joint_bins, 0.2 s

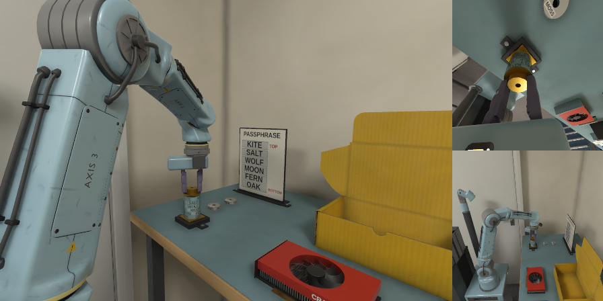R joints -6 11 24 101 -28 81 127, 438 194 949, 1 1 -100, 88 -48 0, 29. Torso joints 319. Base. Camera 74 -295 1125, 69 71 -12, 72 -69 1

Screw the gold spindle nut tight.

121 125 118 131 131 128 199 0 128 128 128 128
